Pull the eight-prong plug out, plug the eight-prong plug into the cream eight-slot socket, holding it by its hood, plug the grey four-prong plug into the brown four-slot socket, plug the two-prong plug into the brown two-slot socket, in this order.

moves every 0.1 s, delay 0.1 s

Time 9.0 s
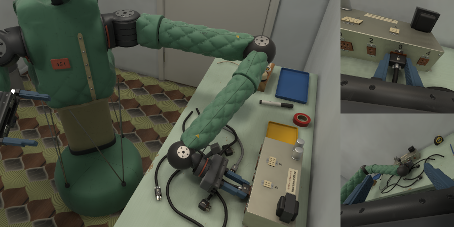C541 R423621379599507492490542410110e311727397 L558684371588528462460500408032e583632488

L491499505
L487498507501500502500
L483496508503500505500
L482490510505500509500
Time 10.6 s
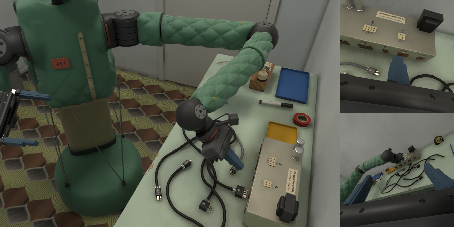C541 R423621379599507492490542410110e311727397 L553668379568567471461500408000e586624500

R512505500500500504460 L498487517496501502500
R525511500500500508460 L499479529493502503500
R537517500500499512476 L500471538491502504500
R544519500500499514500 L500467543489502505500
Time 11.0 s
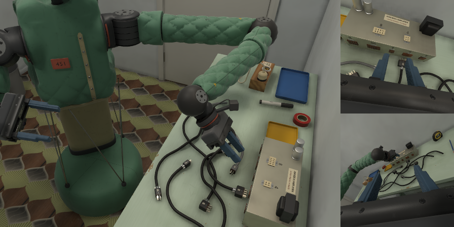C541 R432625379598516492486542410061e313724394 L553661388565567465459492409036e588624509

R546521499500499515500 L499468543489502506500
R547522499500499515500e536482478 L499472538491502505500
R547522498500499515500 L498477530493501504500
R546522498501500515500 L498486517496501502500
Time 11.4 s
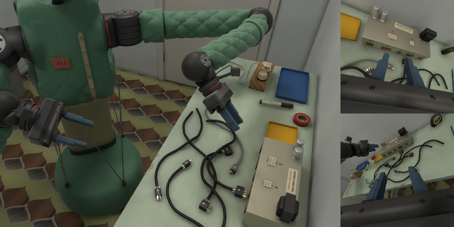C541 R455636378592540494478537410047e329714381 L553648407558566452458474413036e590624537

R546521498501500516500
R546521498500499516500 L499498501500500500500
R547521499500499515500
R545520500500499515500e544481490
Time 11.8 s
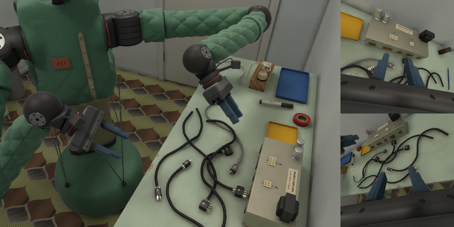C541 R476646377580560496471532410047e346704374 L553647408557566451457473414036e590624539

R544519500500499515500e546480492
R545520499500500515500e546478493 L499498501
R545520499500500515500e546477495 L499498501
R545519499500499515500e548476497
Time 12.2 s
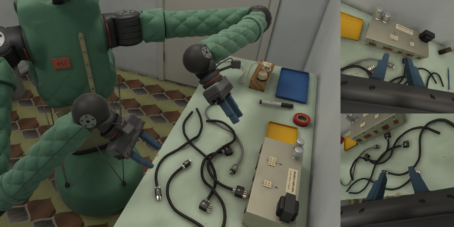C541 R494655377566575496466526410047e361697371 L553647408557566451457473414036e590624539

R544519499500499515500e548477500
R544519499500499515500e549476502
R545518499500499515500e550475505
R546519499500499515500e552474509
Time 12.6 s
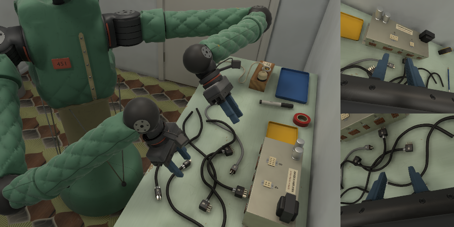C541 R514664376547588498463518409047e381686370 L553647408557566451457473414036e590624539

R545518499500500515500e551470510
R544518499500500514500e548459507
R544518499500499514500e548454509
R544517499499499514500e551450514
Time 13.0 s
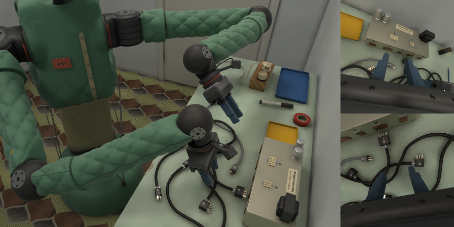C541 R537674375523597499460508409047e407667374 L553647408557566451457473414036e590624539

R543516500500499514500e554449521
R537513499500500512500e549455525
R526508498499500508500
R514503499500500504500
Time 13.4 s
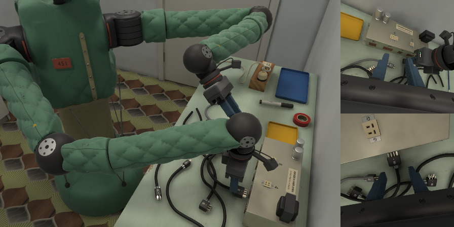C541 R553681374504600498460500408047e425649382 L553647408557566451457473414036e590624539

L497498500
hold
hold
R499499501
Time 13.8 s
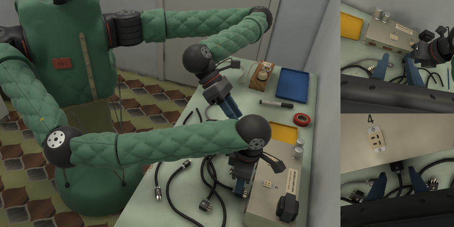C541 R554681374503600499460500408047e427648384 L552647408557566451457473414036e590624538

hold
R499498501 L499498501
R498497501
hold
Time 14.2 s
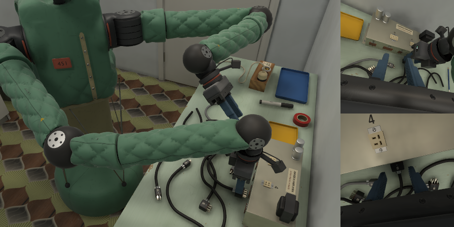C541 R554681374503600499460500408047e427648384 L553647408557566451457473414036e590624539

hold
L499498501
hold
R499501501
R499505501
R500512500499499500500
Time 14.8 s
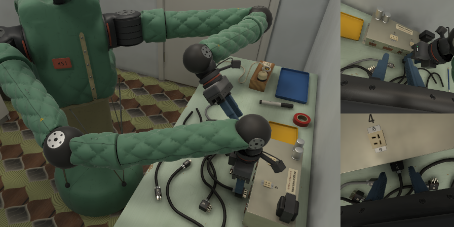C541 R554682374503600499460500408047e427649384 L553647408557566451457473414036e590624539

R501518500
R501520500
R500516500
R499510501
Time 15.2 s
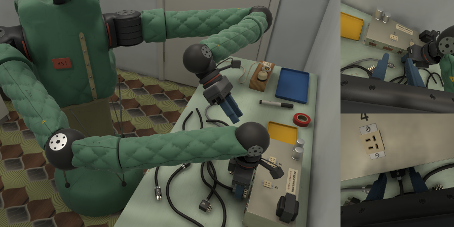C541 R555689374503600498461500408047e427652385 L553647408557566451457473414036e590624539

R498505501
hold
hold
R499498501500500500460
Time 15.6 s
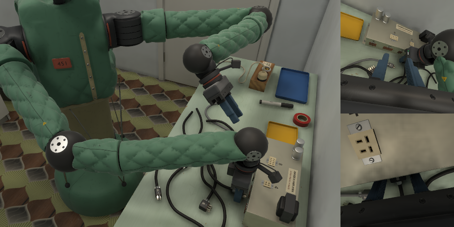C541 R555693374503600498461500408047e427653385 L553647409557566451457473414036e590624539

R499498501500500500460
R499498500500500500460
R499498500500500500490
R499498501500500500490
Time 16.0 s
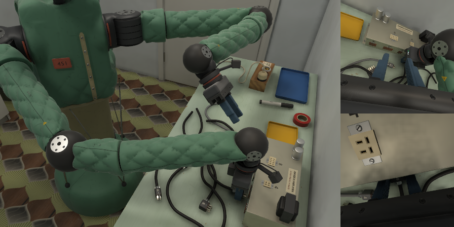C541 R555693374503600498461500408032e427653385 L553647408557566451457473414036e590624539

R499498501500500500490
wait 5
R498498501
R498497501
hold
hold
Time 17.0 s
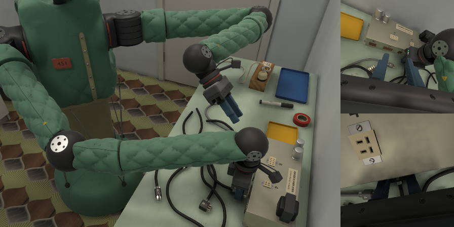C541 R555692374503600498461500408032e427653385 L553647408557566451457473414036e590624539

hold
R496493502501501499500
R493486503502502499500 L498498500
R489476505505504498500 L497499499498500501500
R487468508507506497500e493492493 L495500498496500502500
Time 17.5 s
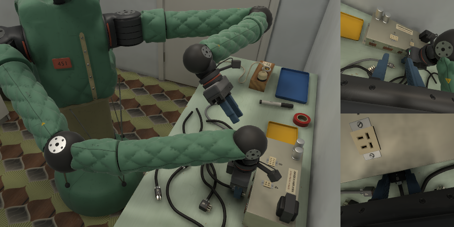C541 R554690374504600500460501409032e426653384 L553647408557566451457473414036e590624539

R486467510509508497500e491488491 L493502495493501503500
R487469509511509497500 L490504492490503505500
R491476509512510496500 L489506490487503507500
R493482507512511496500 L488507489486503507500
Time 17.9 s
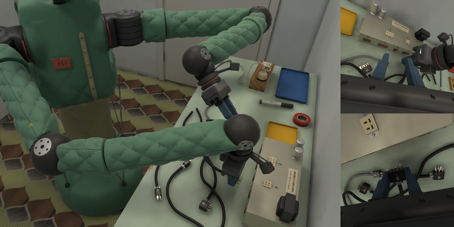C541 R548677378509599511450514415032e420650378 L550648406553563444458462418036e590625541

R494485507512511496500 L488507489486503507500
R494485507513511495500 L488507489485503508500
R494484507513511495500 L487507489485503508500
R495484507512510495500 L487506489485503507500
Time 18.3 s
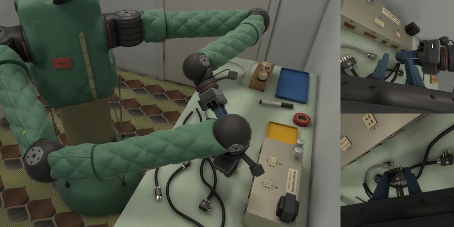C541 R546670381520594529437535430032e414656376 L545653400543554427461439432036e590629545

R495485507512511495500 L487506489485504507500
R495486506512510496500 L489506490486503507500
R496488505510508496500 L491504492488502506500e501504503
R497490504508507497500 L492503494491502504500
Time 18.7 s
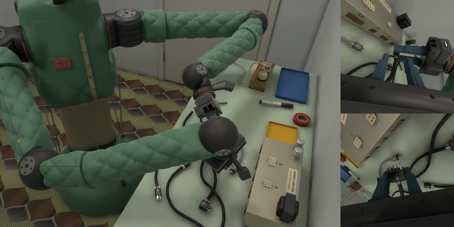C541 R544664383531586540430550448032e409663375 L540656395534541416466422448036e590632547

R498493503 L494500497495502502500
hold
L499498501
hold
